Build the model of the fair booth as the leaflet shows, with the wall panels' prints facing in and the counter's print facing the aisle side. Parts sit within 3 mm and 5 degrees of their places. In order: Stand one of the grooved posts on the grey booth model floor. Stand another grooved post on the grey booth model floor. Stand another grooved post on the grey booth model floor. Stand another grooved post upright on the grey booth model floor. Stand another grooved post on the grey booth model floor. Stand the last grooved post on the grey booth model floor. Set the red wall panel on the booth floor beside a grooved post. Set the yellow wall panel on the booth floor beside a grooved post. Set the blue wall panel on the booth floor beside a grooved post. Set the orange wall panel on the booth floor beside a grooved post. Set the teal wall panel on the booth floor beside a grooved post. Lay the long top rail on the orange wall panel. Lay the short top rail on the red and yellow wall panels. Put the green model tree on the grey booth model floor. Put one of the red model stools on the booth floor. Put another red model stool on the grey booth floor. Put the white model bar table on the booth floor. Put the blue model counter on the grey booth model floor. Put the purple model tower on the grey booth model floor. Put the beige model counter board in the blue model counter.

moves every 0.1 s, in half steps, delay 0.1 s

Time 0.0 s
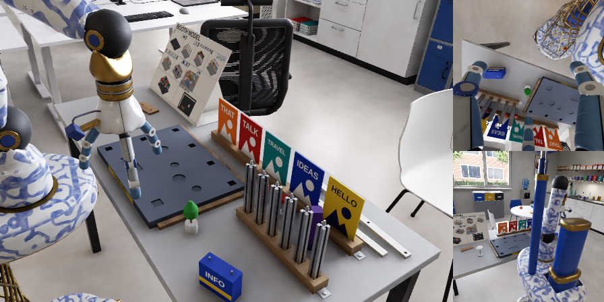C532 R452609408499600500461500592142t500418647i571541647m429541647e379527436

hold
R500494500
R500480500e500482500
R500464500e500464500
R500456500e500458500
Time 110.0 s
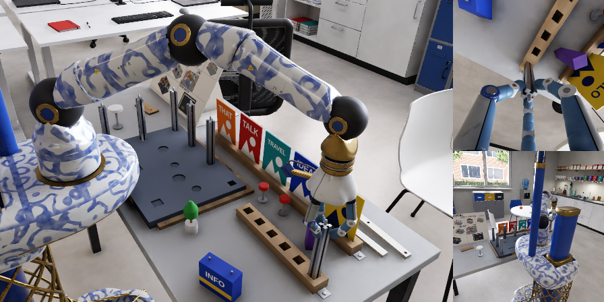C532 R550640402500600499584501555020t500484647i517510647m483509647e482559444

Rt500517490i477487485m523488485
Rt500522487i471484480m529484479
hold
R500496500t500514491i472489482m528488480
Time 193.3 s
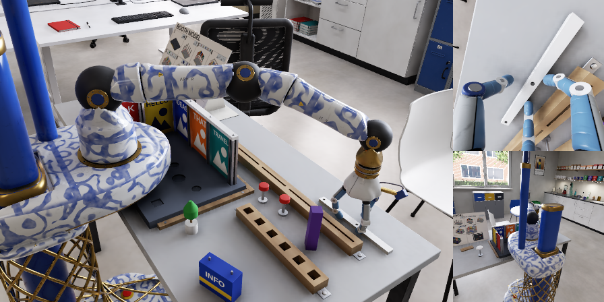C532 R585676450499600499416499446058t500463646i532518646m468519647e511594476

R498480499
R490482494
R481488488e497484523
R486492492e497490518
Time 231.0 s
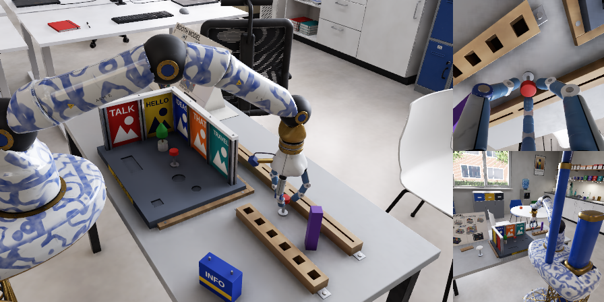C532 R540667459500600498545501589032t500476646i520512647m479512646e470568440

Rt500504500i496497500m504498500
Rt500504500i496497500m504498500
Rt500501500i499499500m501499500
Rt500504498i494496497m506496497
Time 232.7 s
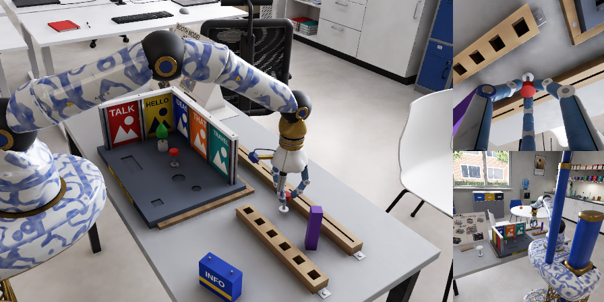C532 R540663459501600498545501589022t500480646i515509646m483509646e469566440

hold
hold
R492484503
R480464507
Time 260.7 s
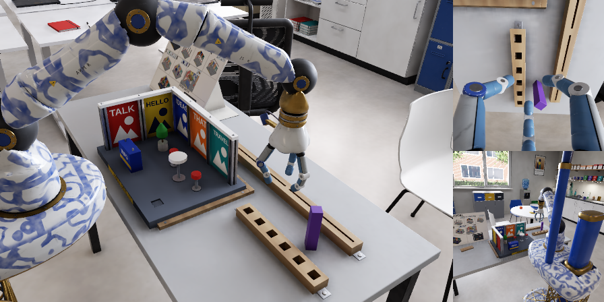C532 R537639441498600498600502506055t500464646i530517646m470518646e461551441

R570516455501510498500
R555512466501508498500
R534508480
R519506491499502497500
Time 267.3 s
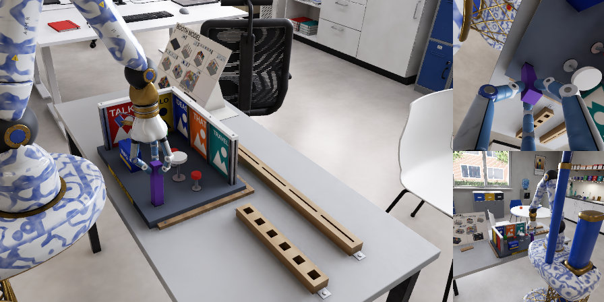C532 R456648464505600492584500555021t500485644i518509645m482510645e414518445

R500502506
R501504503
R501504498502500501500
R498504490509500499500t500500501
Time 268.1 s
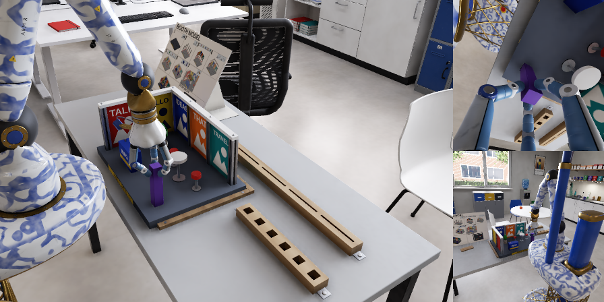C532 R455650463507600501583494555021t500485644i518509645m482509645e414518442

R500500496503500499500i482494491
Rm518494492
hold
Rt500505497i487496494m514495494
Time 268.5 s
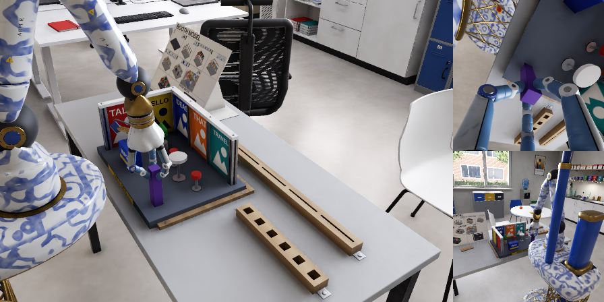C532 R455650461508600505583491555021t500485644i518508645m482508645e414517439

Rt500502499i495498498m505498498
Rt500499500i501500500m499500500
Rt500499500i501501500m499501500
R500496500t500498500i501501500m499501500
R500484500t500498500i501501500m498501500
R500466500t500493501i505504500m495504500
R500442500t500486502i510508501m490508501
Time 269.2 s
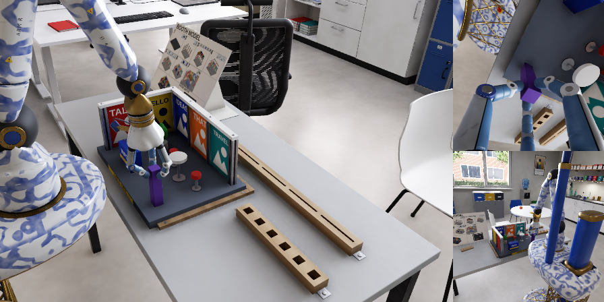C532 R455649461508600505583491555026t500482644i520508645m479509645e412517438

R500424500t500480502i514510501m486511501
R498426499t500479501i516511501m484511501
R500440500t500479501i517511501m483511501
R502462501t500480500i517511500m483511500
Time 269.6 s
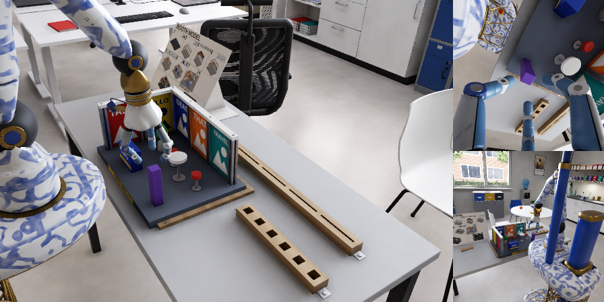C532 R455634461508600505583490554060t500462646i533518646m466519646e400514430

R502480501t500481500i517510500m483510500
R500492500t500482500i516510500m483510500
Rt500485500i516510499m484510499
Rt500481500i516510500m484509500
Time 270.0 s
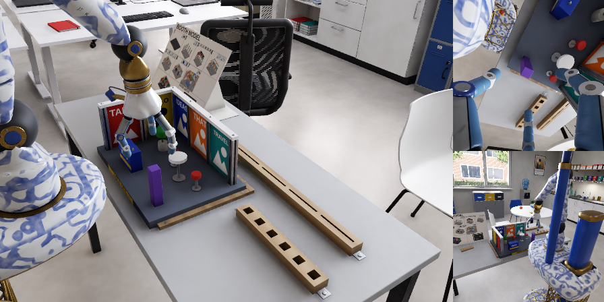C532 R455628461508600505583491554108t500438647i553530647m446531647e396514427

Rt500487500i512507499m489506499
hold
Rt500497500m499501500 B500501500
Rt500499500 B499504500
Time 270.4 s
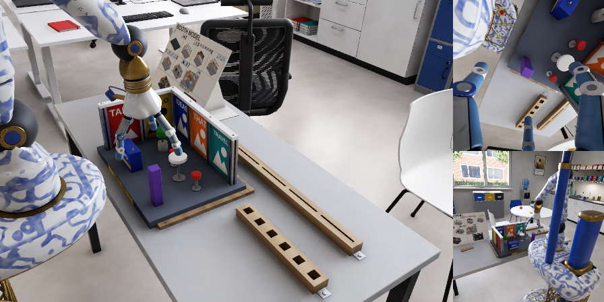C532 R455628461508600505583491554142t500420647i569540647m430540647e396514427

B498509500
B497516500
B496521500
B495526500
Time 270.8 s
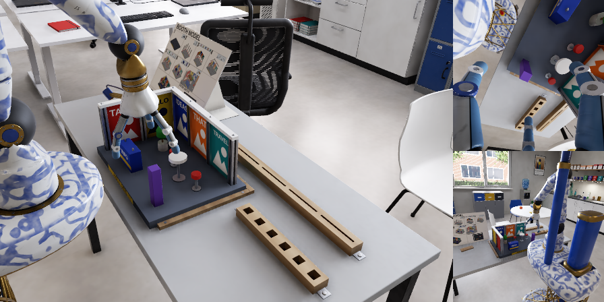C532 R452628464508600505583491554142t500419647i570540646m430541647e393514430

B494530500
B494535500
B493539501
B492541501
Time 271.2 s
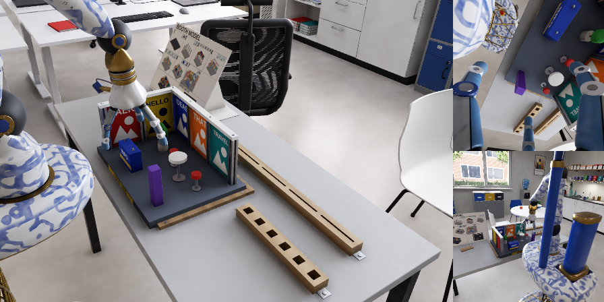C532 R443628474508600505583491554142t500419647i570540646m430541647e384514440

B492543500
B492544500
B492545500
B492545500
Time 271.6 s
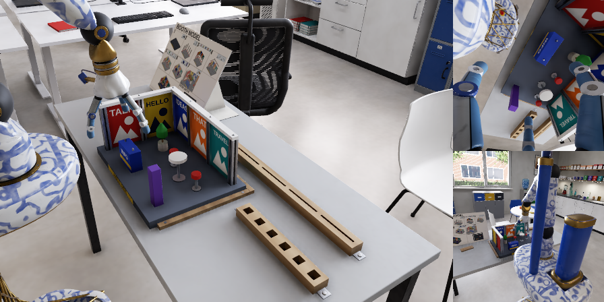C532 R430628488508600505583491555142t500419647i570540646m430541647e371514454

B492544500
B492543500
B493540501
B493537501
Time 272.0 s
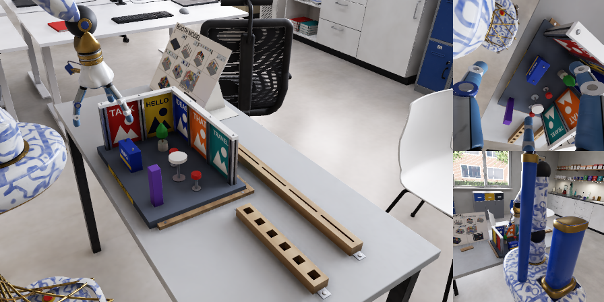C532 R416628503508600505583491555142t500419647i570540646m430541647e357514469

B494533500
B495529500
B495524500
B496519500
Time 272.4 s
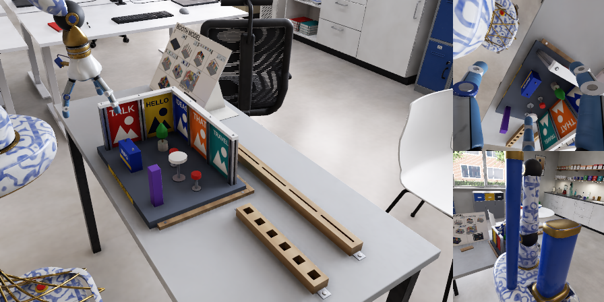C532 R406628514508600505583491555142t500419647i570540646m430541647e347514480

B498514500
B499508500
hold
hold
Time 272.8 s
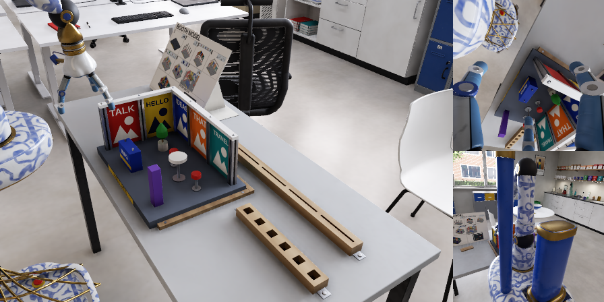C532 R401628519508600505583491555142t500419647i570540646m430541647e343514485

hold
hold
R503500519
R506500537499498502500
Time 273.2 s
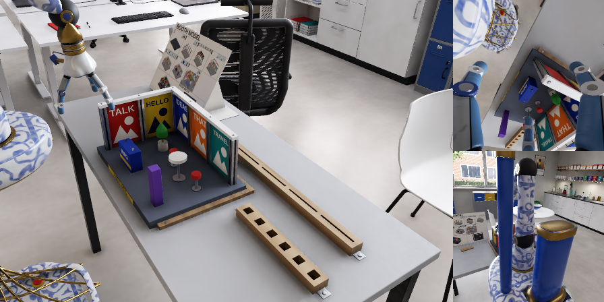C532 R401628519508600505583491555142t500419647i570540646m430541647e343514485

R513500564499496502500
R515502584499494502500
R517502596499494502500
R517502600499494502500
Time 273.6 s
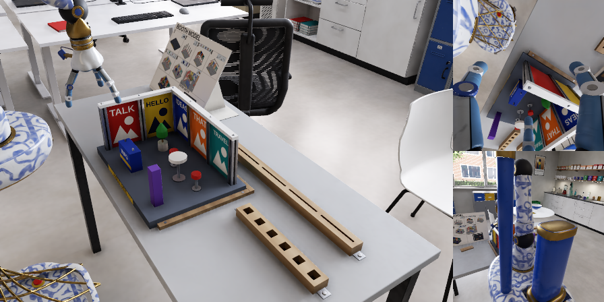C532 R404629532507600504582493557142t500419647i570540646m430541647e350515492

R519504601499494502500
R519508601499494502500
R517526596499494502500
R515546589501494503500
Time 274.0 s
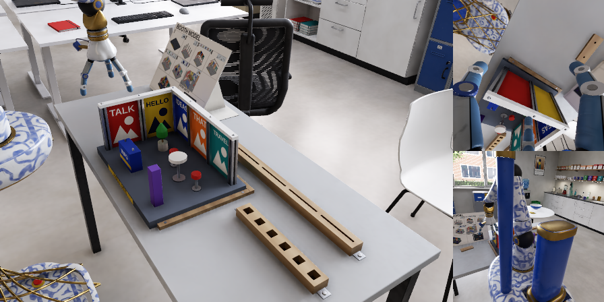C532 R408630554505600501580495560142t500419647i570540646m430541647e361519505

R515558584502494501500
R515564580500496500500
R513566579500496500500
R515566580502494501500
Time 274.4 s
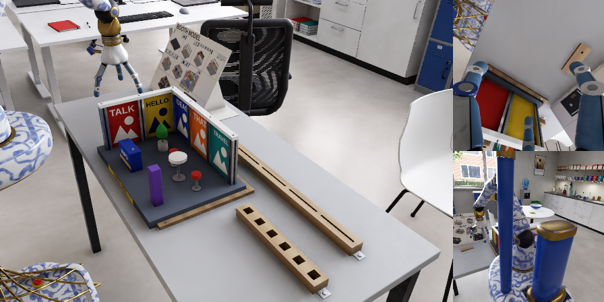C532 R412641573503600500577498564142t500419647i570540646m430541647e371529521

R515564578502494501500
R515566578500496500500
R515566578500496500500
R514562575500496500500
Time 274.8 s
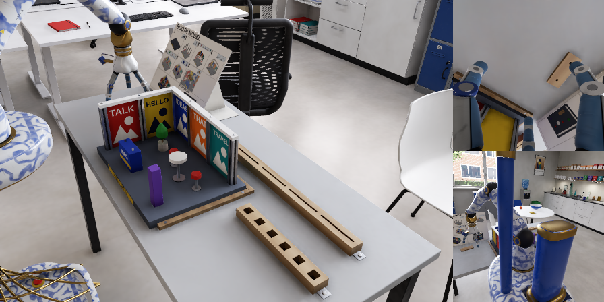C532 R415656590502600499575499566142t500419647i570540646m430541647e379545536

R513552564502496501500
R509542551502496501500
R507526531
R505514515
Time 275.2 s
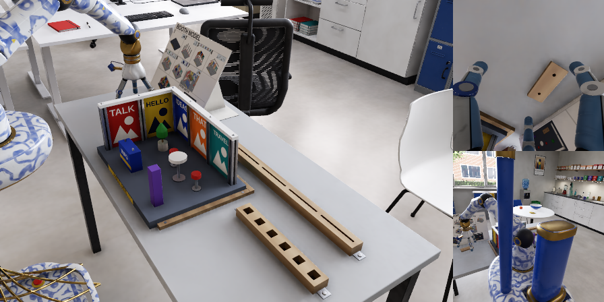C532 R417668604500600498573501569142t500419647i570540646m430541647e382561546

R502504505
hold
R500500500
hold
hold
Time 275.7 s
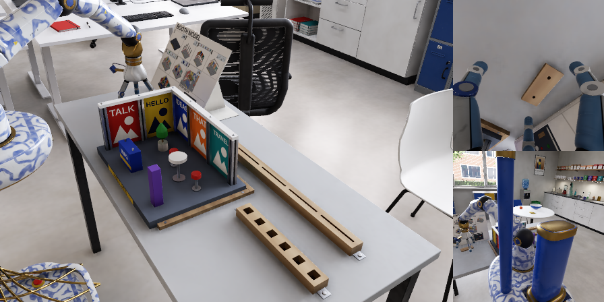C532 R418669607501600499573500569142t500419647i570540646m430541647e383564548

R503512499t500506500i495497500m505497500
R505526498t500511500i490494500m509494500
R505534498t500511500i489494500m510494500
R503534499t500509500i490494500m509495500
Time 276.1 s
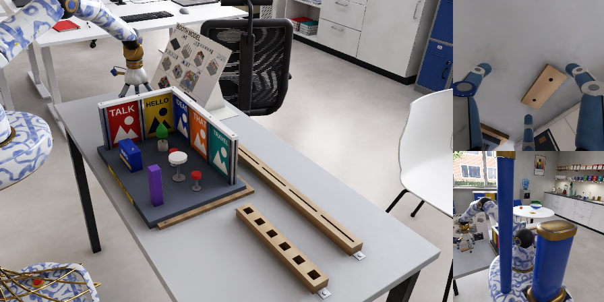C532 R418673606501600499573500569129t500427647i563536647m437536647e383566548

R500524500t500506500i491495500m509495500
R500514500t500505500i496497500m503498500
Rt500505500i500501501m499501500
Rt500498500i496499501m503499501
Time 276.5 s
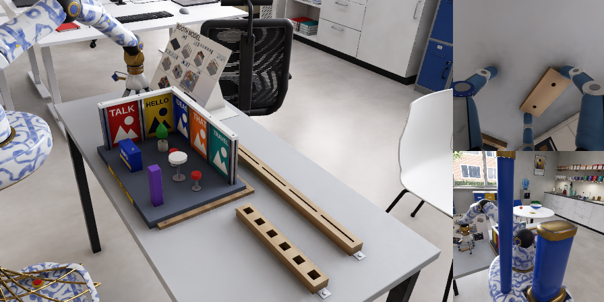C532 R419678606501600499573500569116t500436647i558532646m441533646e384569549

Rt500498501i490496501m509496501
Rt500500501i487494501m512494501
Ri488494501
hold
Rt500502500
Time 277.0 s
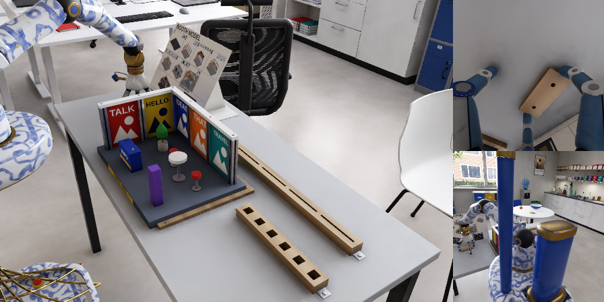C532 R419678606501600499573500569115t500435648i557530646m441531646e384569549

hold
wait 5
R498484499
R499462497
R501438483501502498500
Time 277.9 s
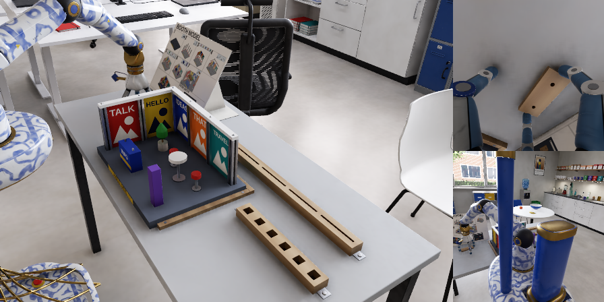C532 R418677606501600499573500569113t500436648i557529647m441530646e384568549

R503424462
R503418441500504500500
R505424426499504502500
R504428422499504502500
